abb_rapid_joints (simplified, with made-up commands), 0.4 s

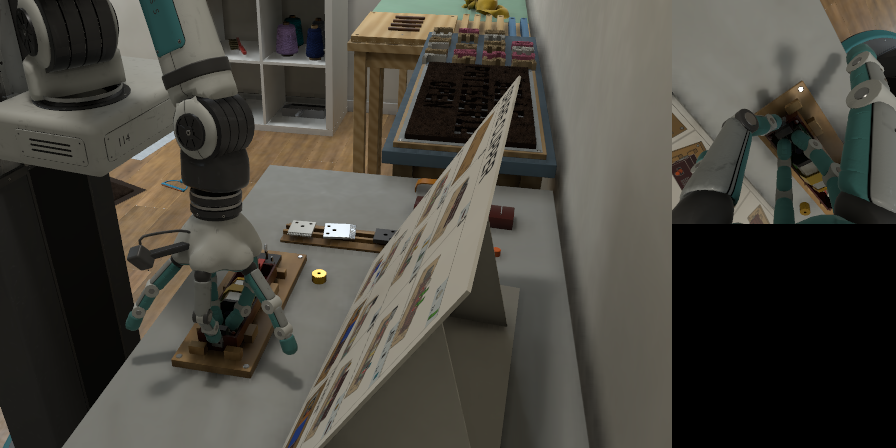R joints 29 24 129 -19 23 -110, 408 -228 848, 1 -15 -99, -14 98 -15, 20, tips 0 -19 147, 99 -32 140, 10 15 146, -10 15 146, -99 -32 139. Torso joints 670. Base. Camera 770 -791 1364, -30 81 -50, 94 34 0
MoveAbsJ [29.1,24.4,129.4,-18.7,22.8,-109.9], v10, fine, tool0;
g_MoveTo 20.2;
Set_thumb [0.0,-18.6,146.9];
Set_index [99.1,-32.0,139.6];
Set_middle [10.4,14.7,146.2];
Set_ring [-10.1,14.5,146.1];
Set_little [-99.0,-32.3,139.4];
Set_torso [670.5];
Set_base [0.0,0.0,0.0];

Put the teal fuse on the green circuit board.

MoveAbsJ [29.3,23.8,129.1,-17.1,23.9,-111.8], v20, fine, tool0;
g_MoveTo 20.0;
Set_thumb [0.0,-17.6,146.9];
Set_index [112.2,-36.5,130.1];
Set_middle [10.7,14.4,146.1];
Set_ring [-10.5,15.2,146.7];
Set_little [-112.6,-36.9,129.4];
Set_base [0.1,-0.1,0.0];
